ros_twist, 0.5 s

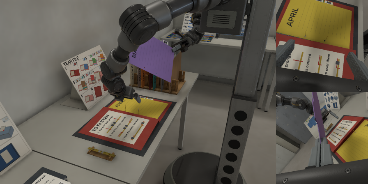R 297 -20 310, 30 94 -18, 79 -35 -50, 0. L 415 339 145, -1 -70 -71, -100 1 0, 110. Base. Camera -40 1306 690, 35 -83 -43, -92 -39 1

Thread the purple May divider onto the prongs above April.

right_twist: {linear: {x: -0.016, y: 0.109, z: -0.055}, angular: {x: 0.27, y: 0.50, z: -0.47}}
right_gripper: {position: 0.000}
left_twist: {linear: {x: 0.000, y: 0.000, z: 0.000}, angular: {x: 0.00, y: 0.00, z: 0.00}}
left_gripper: {position: 0.110}
cmd_vel: {linear: {x: 0.000, y: 0.000}, angular: {z: 0.000}}
